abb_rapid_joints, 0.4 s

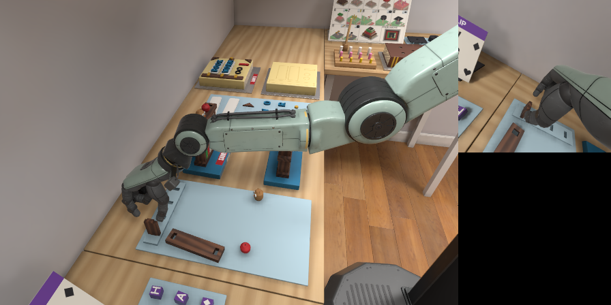R joints -1 41 45 3 -47 12, 846 55 99, 4 17 -98, 99 -14 1, 26, tips 19 25 148, 19 88 150, 8 52 89, -13 48 79. Torso joints 799. Camera 582 487 690, 9 -75 -66, -100 -9 -3
MoveAbsJ [-1.3,41.0,44.8,2.8,-47.0,11.6], vmax, fine, tool0;
g_MoveTo 26.4;
Set_thumb [19.5,24.7,148.4];
Set_index [19.4,88.1,150.1];
Set_middle [7.8,52.1,89.5];
Set_ring [-13.2,48.4,79.3];
Set_torso [799.3];

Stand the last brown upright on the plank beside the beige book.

MoveAbsJ [-1.5,42.2,38.8,1.9,-41.9,12.9], vmax, fine, tool0;
g_MoveTo 26.3;
Set_thumb [19.5,24.1,148.4];
Set_index [19.2,87.6,150.1];
Set_middle [7.8,52.3,89.8];
Set_ring [-13.3,48.9,79.3];
